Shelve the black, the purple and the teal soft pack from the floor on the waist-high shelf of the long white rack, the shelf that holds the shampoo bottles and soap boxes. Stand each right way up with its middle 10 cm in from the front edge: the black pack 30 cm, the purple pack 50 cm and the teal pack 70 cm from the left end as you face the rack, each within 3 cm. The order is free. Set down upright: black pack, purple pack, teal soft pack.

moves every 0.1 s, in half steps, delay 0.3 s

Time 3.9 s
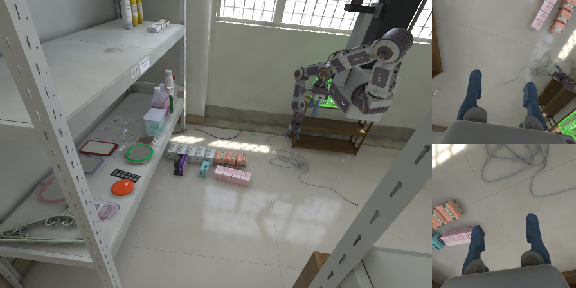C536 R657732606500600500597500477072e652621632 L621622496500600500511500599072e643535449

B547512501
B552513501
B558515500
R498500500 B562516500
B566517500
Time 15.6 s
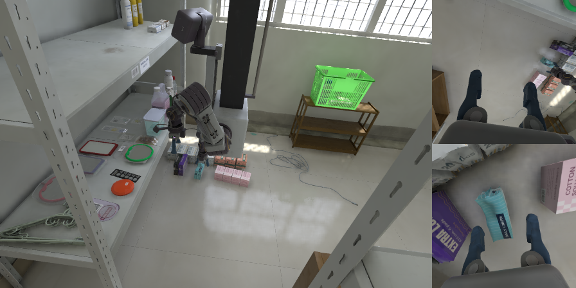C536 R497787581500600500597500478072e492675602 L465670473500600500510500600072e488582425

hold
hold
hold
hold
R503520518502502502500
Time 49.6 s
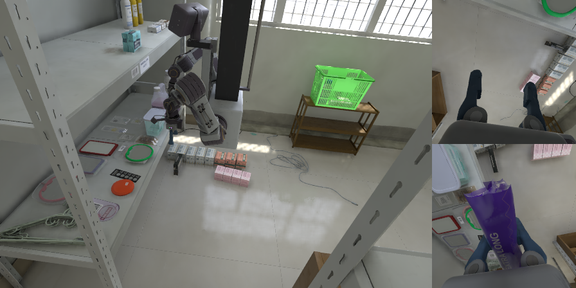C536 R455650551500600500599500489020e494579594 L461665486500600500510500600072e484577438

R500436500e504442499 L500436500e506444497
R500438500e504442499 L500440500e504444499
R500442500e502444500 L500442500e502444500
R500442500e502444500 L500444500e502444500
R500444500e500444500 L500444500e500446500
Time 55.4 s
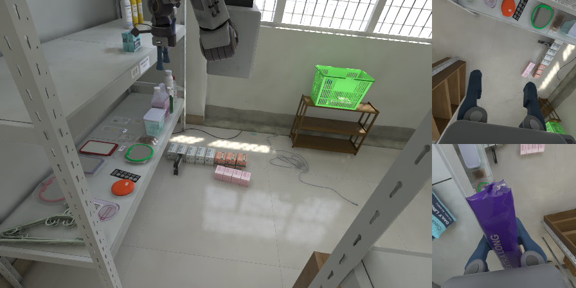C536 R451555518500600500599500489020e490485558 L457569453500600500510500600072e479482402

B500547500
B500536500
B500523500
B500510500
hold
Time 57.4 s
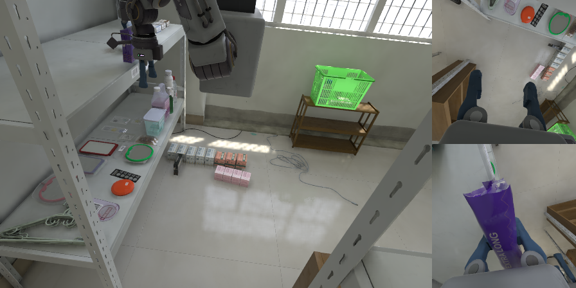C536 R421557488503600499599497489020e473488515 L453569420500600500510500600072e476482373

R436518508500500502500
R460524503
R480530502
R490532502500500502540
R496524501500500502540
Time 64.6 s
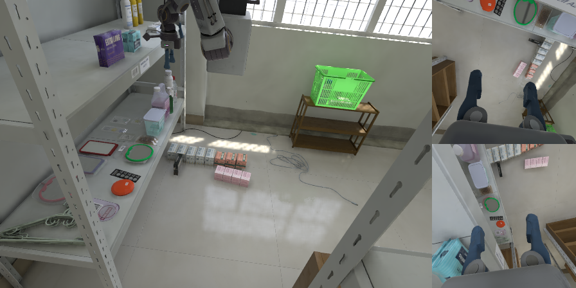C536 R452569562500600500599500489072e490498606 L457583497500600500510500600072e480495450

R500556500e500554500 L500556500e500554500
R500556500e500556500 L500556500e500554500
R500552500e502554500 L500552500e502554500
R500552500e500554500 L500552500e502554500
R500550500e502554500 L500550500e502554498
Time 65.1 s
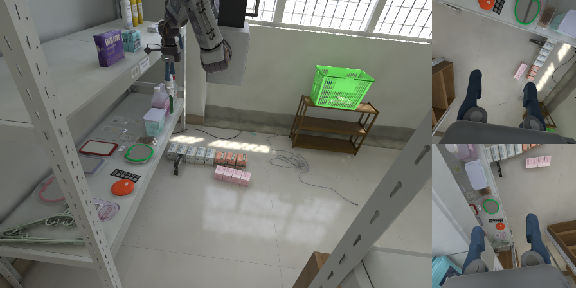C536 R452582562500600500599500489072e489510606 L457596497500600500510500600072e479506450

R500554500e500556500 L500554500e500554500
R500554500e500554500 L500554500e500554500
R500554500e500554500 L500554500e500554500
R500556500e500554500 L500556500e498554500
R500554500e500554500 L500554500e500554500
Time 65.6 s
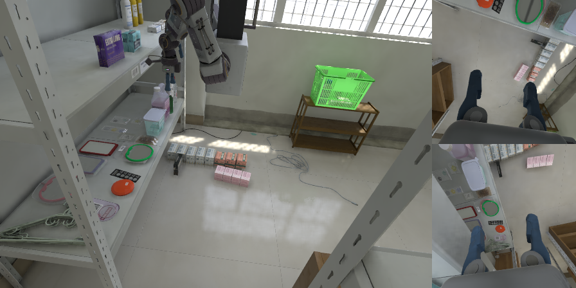C536 R452592562500600500599500489072e489521606 L457606497500600500510500600072e479518450

R500554500e500554500 L500554500e500554500
R500552500e500554500 L500552500e502554500
R500552500e502554500 L500552500e502554500
R500556500e500556500 L500556500e500554500
R500556500e500556500 L500556500e500556500
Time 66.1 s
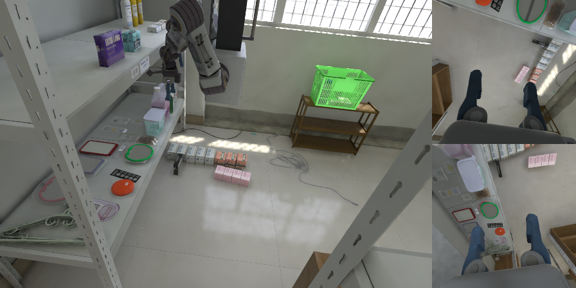C536 R452603562500600500599500489072e489532606 L457617497500600500510500600072e479529450

R500556500e500556500 L500554500e500556500
R500556500e500556500 L500556500e500556500
R500554500e502554500 L500554500e502556500
R500556500e500556500 L500556500e500556500
R500556500e500556500 L500556500e500556500
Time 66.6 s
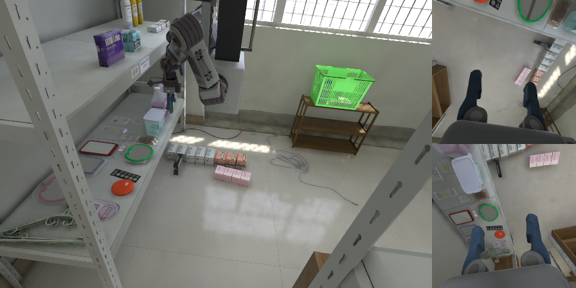C536 R452615562500600500599500489072e489543606 L457629497500600500510500600072e479540450

R500554500e500556500 L500554500e500556500
R500554500e500556500 L500554500e500556500
R500554500e500554500 L500554500e500556500
R500554500e500554500 L500554500e500554500
R500554500e500554500 L500554500e500554500
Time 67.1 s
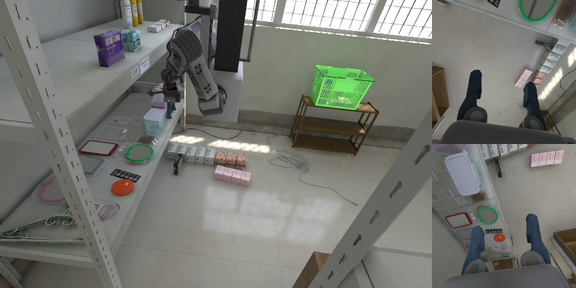C536 R452626562500600500599500489072e489555606 L457640497500600500510500600072e479552450

R500554500e500554500 L500554500e500554500
R500554500e500554500 L500556500e500554500
R500554500e500554500 L500554500e500554500
R500554500e500554500 L500554500e500554500
R500554500e500554500 L500554500e500554500
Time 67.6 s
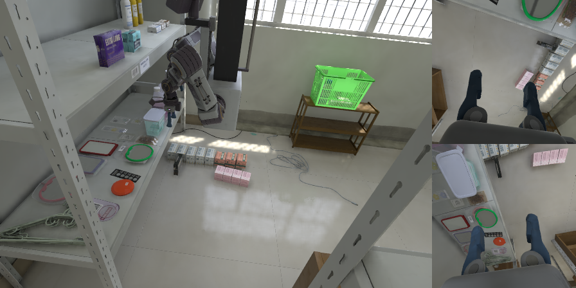C536 R452638562500600500599500489072e489566606 L457652497500600500510500600072e479563450

R500554500e500554500 L500554500e500554500
R500552500e502554500 L500552500e502554500
R500548500e504552499 L500548500e506554497
R500540500e506550499 L500540500e509552494
R500532500e506540499 L500532500e507542497
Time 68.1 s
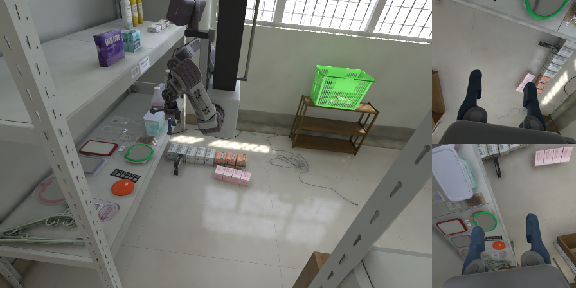C536 R452648562500600500599500489072e489577606 L457662497500600500510500600072e479574450

R500524500e502528500 L500524500e504528497
R500516500e500516500 L500516500e500516500
hold
hold
hold
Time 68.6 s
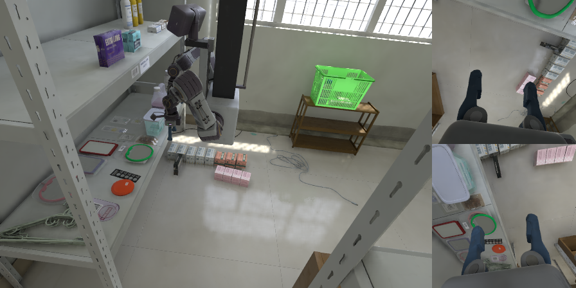C536 R452655562500600500599500489072e490585606 L457669497500600500510500600072e481582449

R503526504
R503556507500500502500
R507592513
R507614517501500504500
R510630521
R510636521499500504500
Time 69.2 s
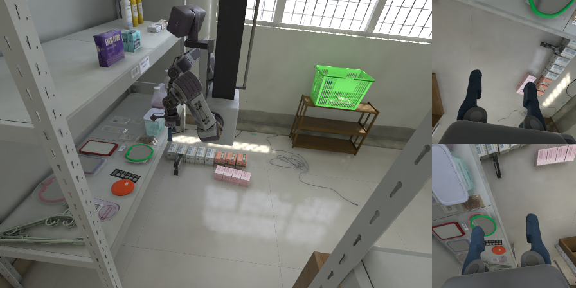C536 R453660563499600500599501489072e487587607 L457669497500600500510500600072e480582449

R512638520499500504500
R512638520
R512638520499500506500e424578496
R510638522e426588496
R510638522501500506500e428600497
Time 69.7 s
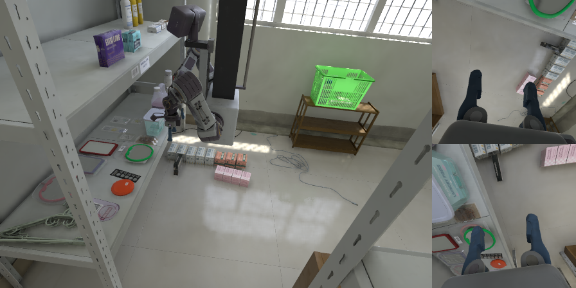C536 R455690567498600500599502489072e474597608 L457669497500600500510500600072e480582449

R509638525501500506500e438604495
R506638523e447610498
R505638526501500506500e457614498
R505638526501502506500e468618502
R503638528501504506500
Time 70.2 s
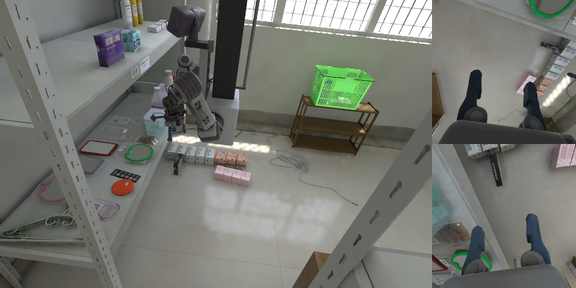C536 R456716571495600501599505489072e460617607 L457669497500600500510500600072e481582449

R501638528500504508500
R499638529500504508500
R500638531501504508500
R498636531501506506500
R494632532
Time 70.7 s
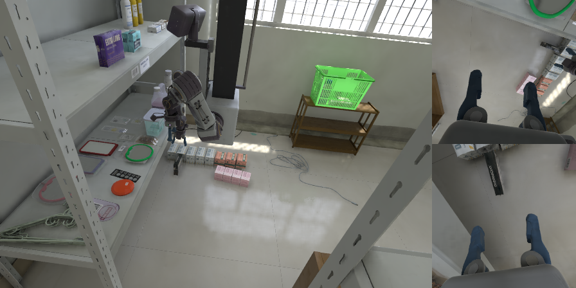C536 R457744576492600501599508487072e455642607 L457669497500600500510500600072e480582449

R489622530499504506500
R485604529
R482580526
R485550517
hold
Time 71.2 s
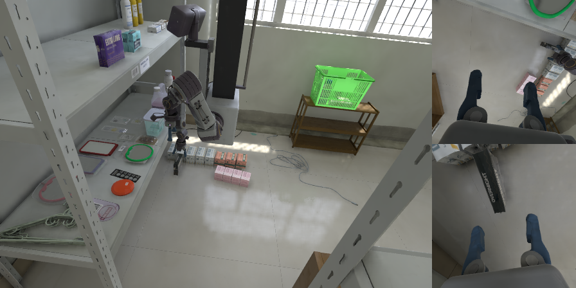C536 R456772582489599502598511484072e458663604 L457669497500600500510500600072e480582449

hold
hold
hold
R502510520
R503520540
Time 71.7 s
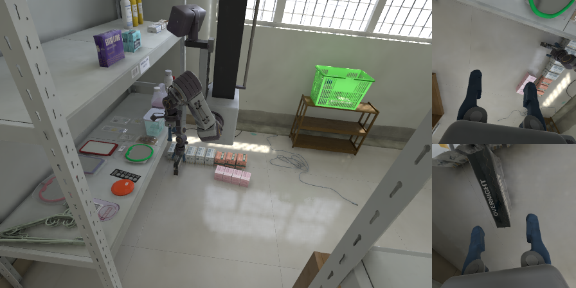C536 R454780585487599502598513484072e460667603 L457669497500600500510500600072e480582449

R504532556502498500500
R502540557
R499548539
R496552521
R495556505
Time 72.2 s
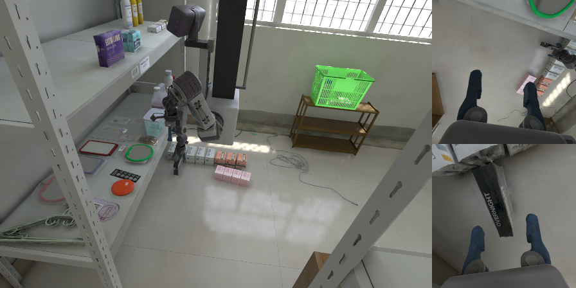C536 R454784592488599502598513484072e462670605 L457669497500600500510500600072e480582449

R494556501
R494554501
R494548501
R496532501
hold
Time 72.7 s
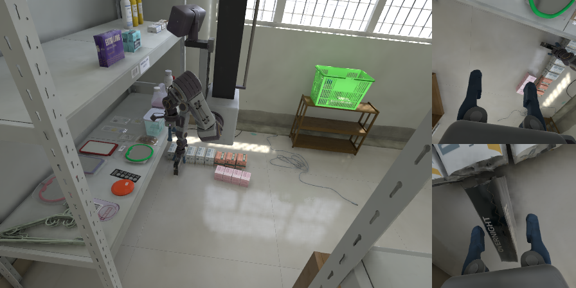C536 R453796595488599502598512485072e468681600 L457669497500600500510500600072e480582449

hold
R500502500
hold
hold
hold
hold
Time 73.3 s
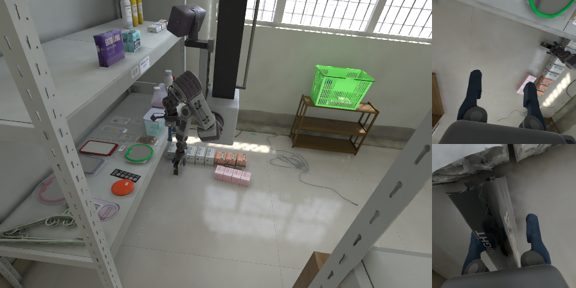C536 R452800595488599502598513485072e471686597 L457669497500600500510500600072e480582449

R498500500500500500460
R498500500500500500460
R500500500500500500460
hold
R500500500500500500460
R500500500500500500460
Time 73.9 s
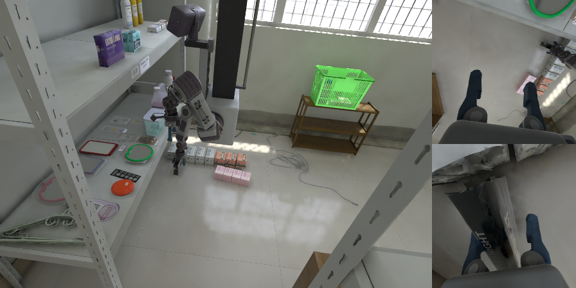C536 R452800595488599502598513485067e471686597 L457669497500600500510500600072e480582449

hold
hold
hold
hold
hold
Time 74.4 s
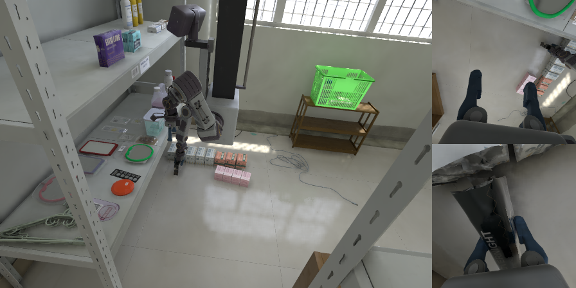C536 R452800595488599502598513485026e471686597 L457669497500600500510500600072e480582449

hold
R500496500
R503476493
R507450484
R512422475499498496500
R513402471499494492500
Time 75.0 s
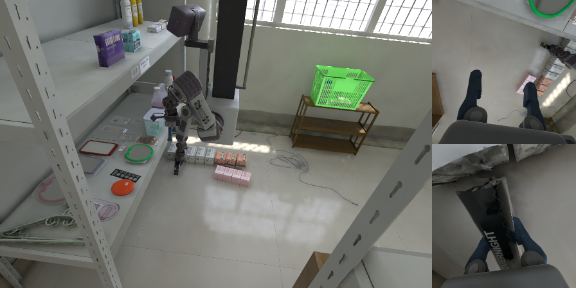C536 R453800595487599502598513485020e470685598 L457669497500600500510500600072e480582449

R512384467498492490500
R511374463498492490500
R511366459498494490500
R508366458498496490500
R506364456499498492500
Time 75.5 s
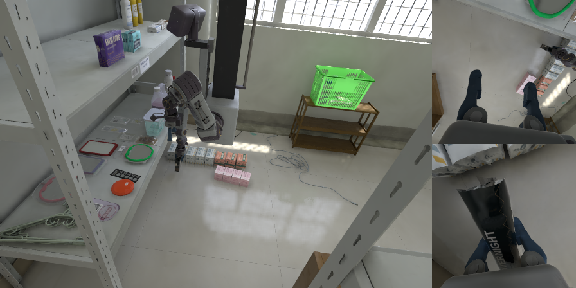C536 R455782589490600502599510487020e460666605 L457669497500600500510500600072e480582449

R504364458499500492500
R504364458499500492500
R505364460500500492500
R503364463500500492500
R502362465
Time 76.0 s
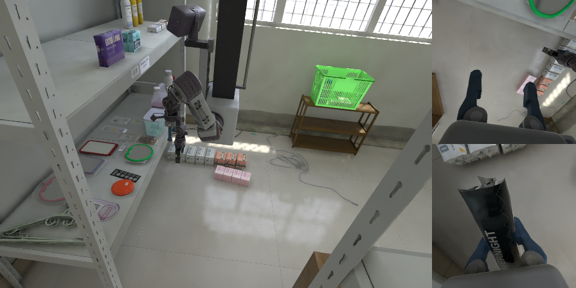C536 R456754581495600500599505489020e456643609 L457669497500600500510500600072e480582449

R500362469501500494500
R501362471
R501362473
R501360473
R500360476
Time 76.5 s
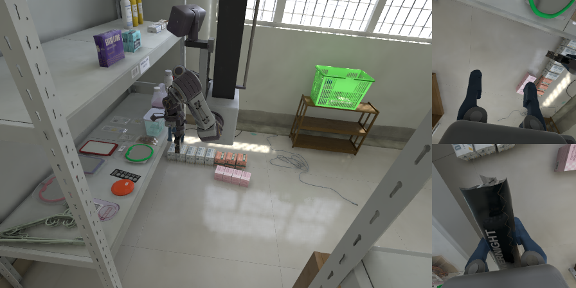C536 R457726573499600499599501489020e459620607 L457669497500600500510500600072e480582449

R498360478
R498360480e581420511
R498358480
R498358478
R498358478
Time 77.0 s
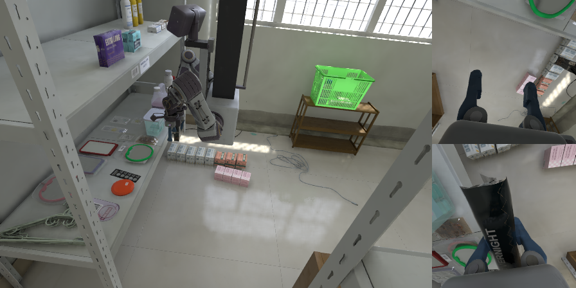C536 R457694568499600500599501489020e472598608 L457669497500600500510500600072e480582449

R498362478
R498370480e558466495
R499392482e534482496
R499416486e514494497
R500450490
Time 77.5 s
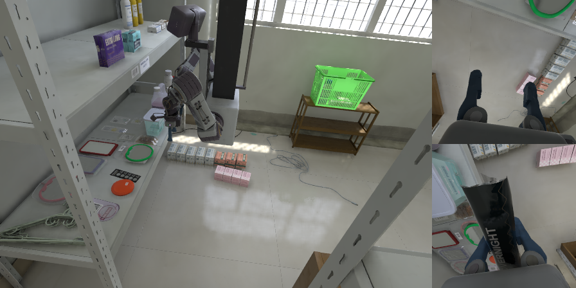C536 R456668564499600500599501489020e489587609 L457669497500600500510500600072e480582449

hold
R500492498
hold
hold
hold
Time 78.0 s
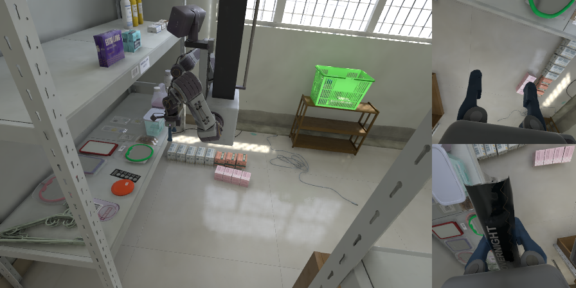C536 R456655562500600500599500489020e491586609 L457669497500600500510500600072e480582449

R500498500 L500498500
R500494500e500494500 L500494500e500494500
R500486500e500486500 L500486500e500486500
R500478500e498478500 L500478500e498476500
R500470500e498468500 L500470500e498468500
R500462500e498462500 L500462500e498460500
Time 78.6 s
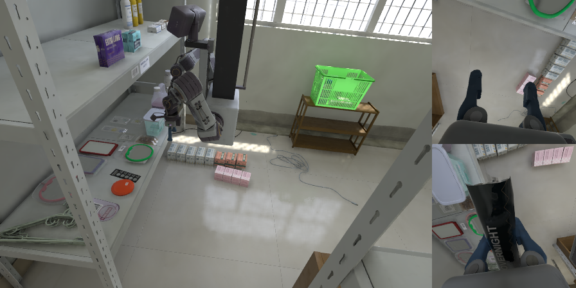C536 R456654562500600500599500489020e491586608 L457668497500600500510500600072e481582449

R500454500e500452500 L500454500e500452500
R500446500e502448500 L500446500e502448500
R500438500e504444499 L500438500e506446497
R500434500e506442499 L500434500e507444497
R500434500e504442499 L500436500e506444497
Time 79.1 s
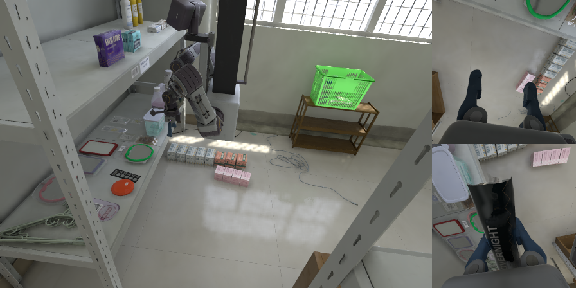C536 R456645562500600500599500489020e491577609 L457660497500600500510500600072e481573449

R500440500e502444500 L500442500e502444500
R500446500e500446500 L500446500e498446502
R500448500e500446500 L500448500e498446502
R500446500e500446500 L500446500e498446500
R500444500e500444500 L500446500e500446500
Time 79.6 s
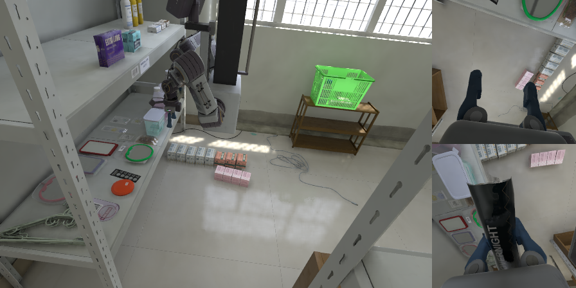C536 R456633562500600500599500489020e491566608 L458648497500600500510500600072e482562449

R500442500e502444500 L500444500e502444500
R500446500e500444500 L500446500e500444502
R500444500e500444500 L500444500e500444500
R500446500e500444500 L500446500e498444500
R498442500e500444500 L500442500e500444500
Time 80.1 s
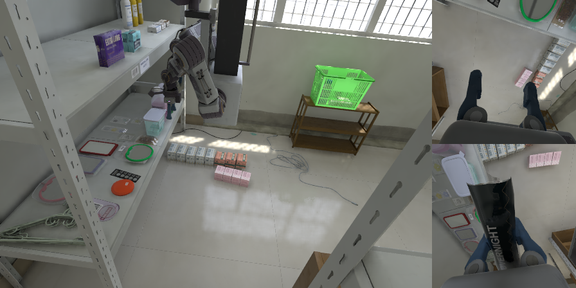C536 R456621562500600500599500489020e492554608 L457636497500600500510500600072e482551449

R498444500e500444500 L500444500e500444500
R500446500e500444500 L500446500e500444500
R500444500e500444500 L500444500e500444500
R500444500e500444500 L500446500e498444500
R500444500e500444500 L500444500e498444500
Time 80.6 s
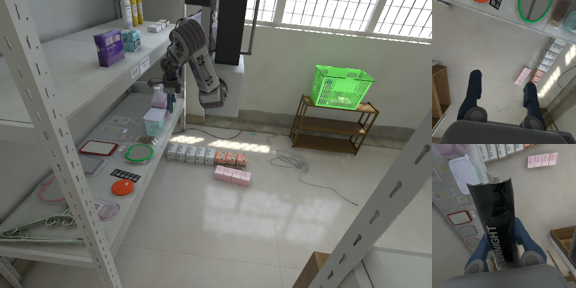C536 R456610562500600500599500489020e492543608 L458625497500600500510500600072e482539449

R500444500e500444500 L500444500e500444500
R500444500e500444500 L500444500e500444500
R500442500e502444500 L500442500e502444500
R500444500e500444500 L500444500e500444500
R500442500e500444500 L498444500e500444500
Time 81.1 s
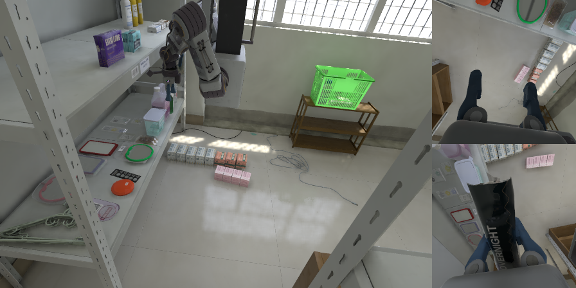C536 R456598562500600500599500489020e491531608 L458613497500600500510500600072e482528449

R500446500e500446500 L500446500e498444500
R500444500e500446500 L500446500e500446500
R500448500e500446500 L500448500e500446500
R500446500e500446500 L500446500e500446500
R500446500e500446500 L500446500e500446500
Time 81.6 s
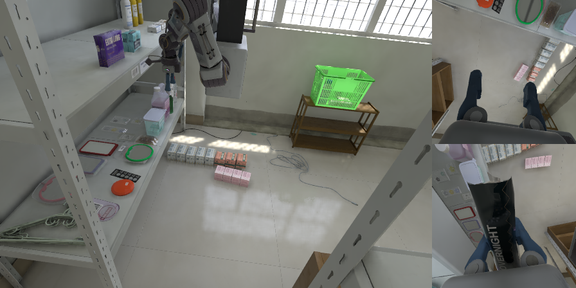C536 R456587562500600500599500489020e492520608 L457602497500600500510500600072e482516449

R500446500e500446500 L500446500e500446500
R500444500e500446500 L500446500e500446500
R500446500e500446500 L500448500e498446500
R500446500e500446500 L500448500e498446500
R500446500e500446500 L500446500e500446500
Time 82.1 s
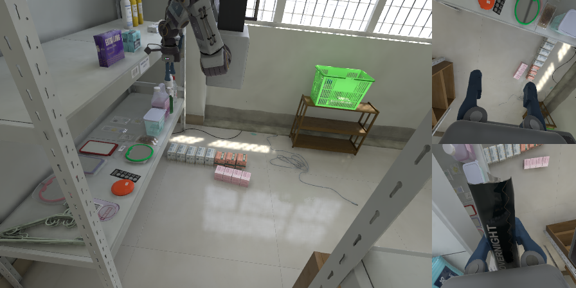C536 R456576562500600500599500489020e492509608 L458591497500600500510500600072e482505449

R500446500e500446500 L500444500e500446500
R500446500e500446500 L500444500e500446500
R500446500e500446500 L500446500e500446500
R500448500e498446500 L500450500e498446502
R500454500e496448501 L500456500e493446505
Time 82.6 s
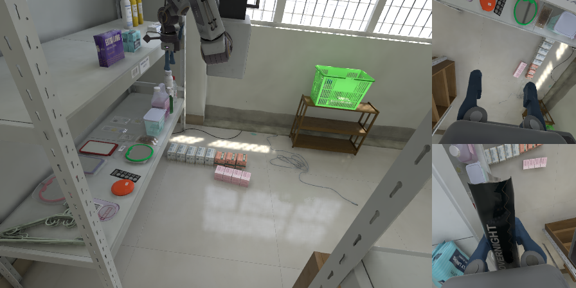C536 R456565562500600500599500489020e491498608 L458579497500600500510500600072e482494449

R500462500e494454501 L500464500e491452506
R500472500e496466501 L500472500e493464503
R500480500e498478500 L500480500e498478500
hold
hold
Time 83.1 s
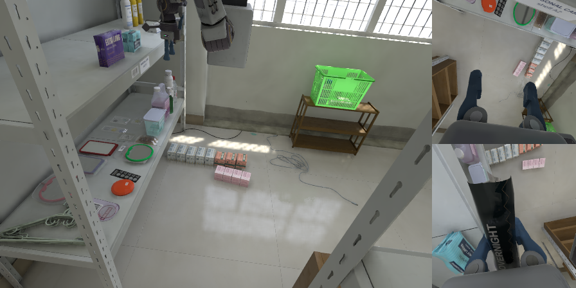C536 R456556562500600500599500489020e491488608 L457571497500600500510500599072e480484449

hold
hold
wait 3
B500503500
B500510500
B500518500
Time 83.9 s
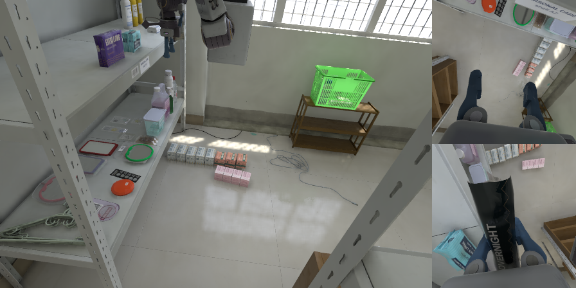C536 R456555562500600500599500489020e491486609 L457569497500600500510500600072e480482449

B500527500
B500536500
B500544500
B500551500
B501558500
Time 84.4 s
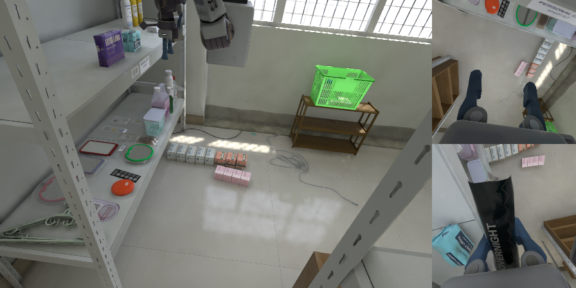C536 R455554552500600500599500489020e490486598 L457569487500600500510500600072e479482439

B501563500
B500567500
B500571500
B500574500
B501575500
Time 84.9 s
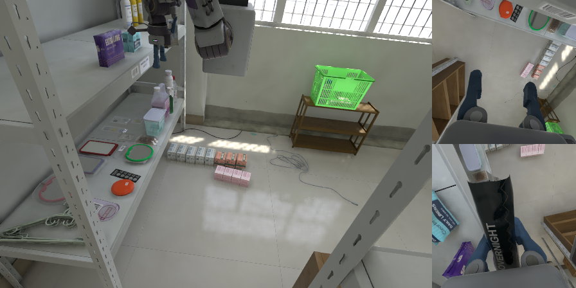C536 R452554522500600500599500489020e487486569 L453569457500600500510500600072e476482409

B500575500
B500574500
B500572501
B501569501
B501566500
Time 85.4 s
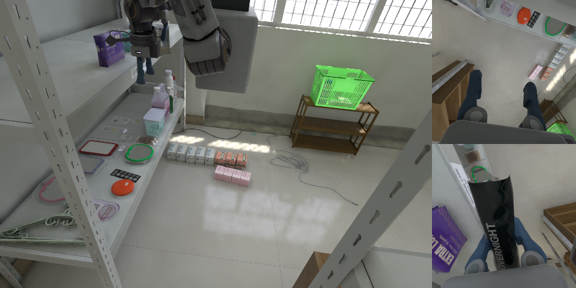C536 R448554484500600500599500489020e483486531 L450569419500600500510500600072e472482372

B500561500
B500554500
B500547500
B500540500
B500532500
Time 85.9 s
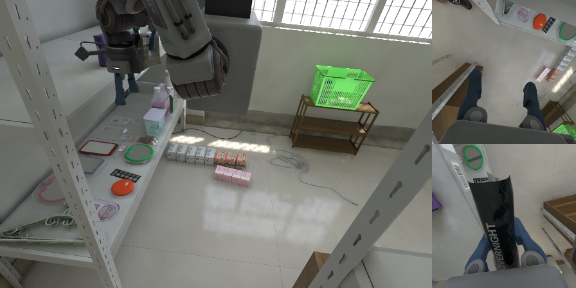C536 R445555451500600500599500490020e479486498 L446569386500600500510500600072e469482339

B500523500
B500514500
hold
hold
hold
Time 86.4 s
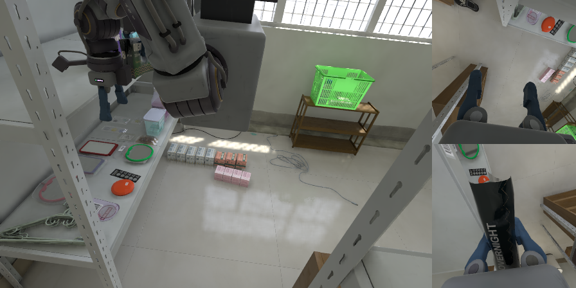C536 R443555436500600500599500490020e478486483 L445569371500600500510500600072e468482324

hold
hold
hold
hold
R474502503502498502500
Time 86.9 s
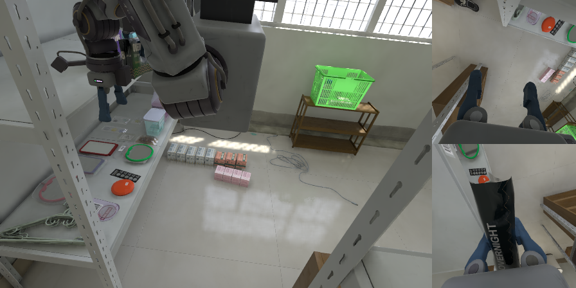C536 R443555436500600500599500490020e478486483 L445569372500600500510500600072e468482324

R446504506504496501500
R412506508509494502500
R388506511509492504500
R374508513511492504500
R366508515511492506500
R366508515513492506500
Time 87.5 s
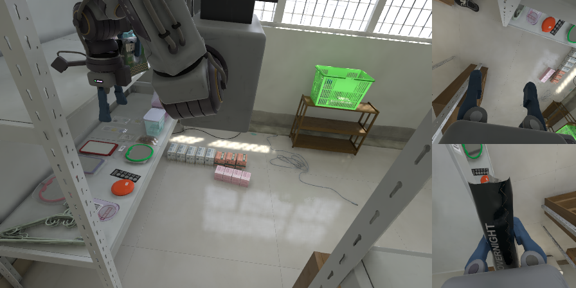C536 R434555437500600502600500492020e473486476 L445569372500600500510500600072e468482324

R368508514513490506500
R386510511511490506500
R406514509509492506500
R438520505
R462528503
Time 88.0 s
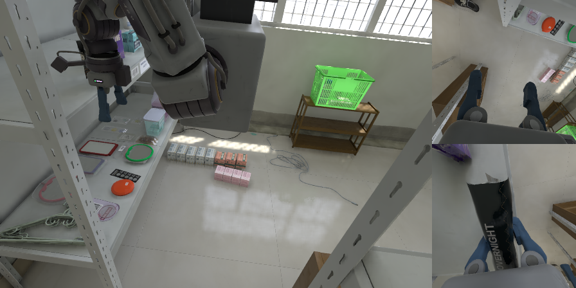C536 R408557440498599510600502498020e460490458 L445569371500600500510500600072e468482324

R482532501
R492534501500500502540
R496524501500500502540
R500514500500500500540
R500504500500500500540
